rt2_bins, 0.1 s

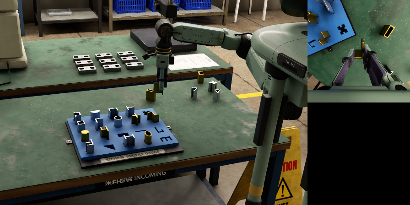R 676 278 120, 0 -1 -100, 92 -39 0, 22. Base. Camera -870 901 851, 84 -32 -44, -34 -94 4

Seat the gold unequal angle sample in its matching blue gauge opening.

0 110 141 128 128 128 138 230 128 128 128
